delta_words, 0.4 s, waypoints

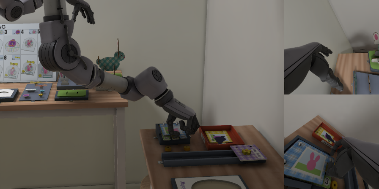R 138 580 1341, 4 100 -7, 100 -4 -6, 10, tips 15 27 109, 22 61 110, 5 44 69, -12 41 61, -27 39 55. L -286 327 2130, 0 100 0, -73 0 -68, 96, tips 15 12 123, 26 -105 124, 5 -106 125, -16 -106 122, -40 -102 103. Base. Camera 609, 0 31 95, 100 0 0

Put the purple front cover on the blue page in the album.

R right 0 tipaway 0 open 9t500495500i501508500m500500504r500499504l500499504 L right 0 B500500500
